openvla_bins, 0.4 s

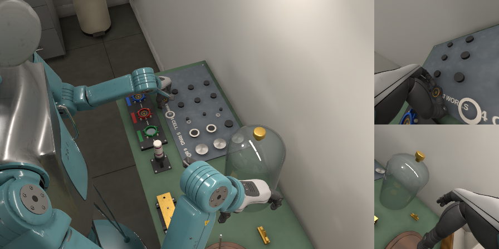R 132 188 792, 4 63 77, 94 -28 18, 96, tips 15 -12 123, 21 106 124, 4 106 125. L -80 -86 1311, 3 63 77, -28 75 -60, 17, tips 17 -24 106, 17 -68 107, 7 -44 70. Base. Camera 955, -4 -63 -77

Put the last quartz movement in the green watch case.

128 128 128 128 128 128 255 128 128 128 128 128 128 128 128 128 128 125 124 128 128 128 38 128 128 128 128 128 128 128 128 128 128 128 128
